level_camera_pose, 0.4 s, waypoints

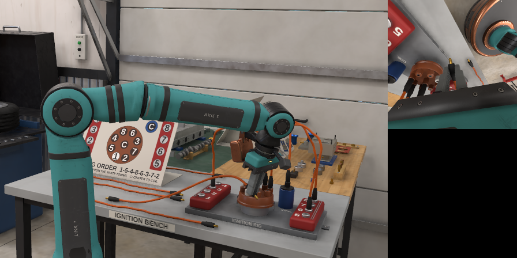R 193 407 1261, -18 96 20, -70 1 -71, 14. Base. Camera 539, 1 18 98, 100 -5 0
R548602565482596520430501429014 B500500500

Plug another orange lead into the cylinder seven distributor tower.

R557593571468566568410500457000
